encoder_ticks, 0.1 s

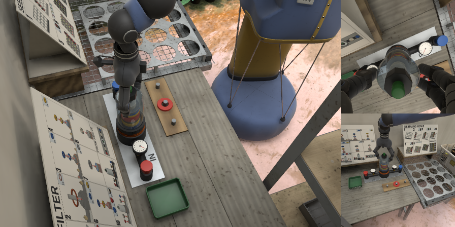R joints -19 147 -17 87 -43 54 -56, 666 -767 210, 0 0 -100, -98 18 0, 75, tips 0 -50 177, 15 48 178, -15 47 178. Torso joints 455. Base. Camera 1248 -737 981, -56 9 -82, 7 100 7
1830,3718,1850,3038,1564,2663,1412,75,0,-50,177,15,48,178,-15,47,178,455,0,0,2048

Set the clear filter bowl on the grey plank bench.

1829,3722,1847,3037,1569,2669,1142,60,0,-33,175,15,36,177,-15,36,177,455,0,0,2048
